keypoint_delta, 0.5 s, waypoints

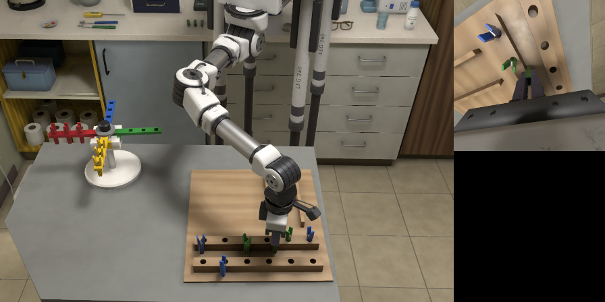R 123 966 801, 0 100 1, -20 1 -98, 8. Base. Camera 1030, 0 64 76, 100 0 0

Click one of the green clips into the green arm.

R471391522505501494497501506 B500500500
